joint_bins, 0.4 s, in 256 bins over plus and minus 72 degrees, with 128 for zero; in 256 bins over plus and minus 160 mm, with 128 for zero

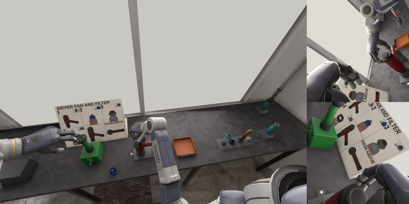R joints -66 28 58 92 -1 -77 -40, 471 25 190, 0 -1 -100, 70 71 0, 52, tips 15 11 124, 23 79 126, 6 78 126, -10 43 56, -22 42 51. L joints 103 71 -90 106 120 -62 -74, 396 305 344, 31 -22 -93, -42 84 -34, 50, tips 15 -14 125, 23 -79 125, 6 -80 125, -10 -40 66, -21 -39 59. Torso joints 706. Base. Camera 114 -10 812, 71 -10 -69, -14 -99 0

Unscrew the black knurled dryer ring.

166 147 107 94 144 88 51 99 128 128 128 128 128 127 128 128 128 128 128 128 128 128 128 128 128 128 128 128 128 128 133 128 128 128 128 128 128 128 128 128 128 128 128 128 128 128 128 128 128 128
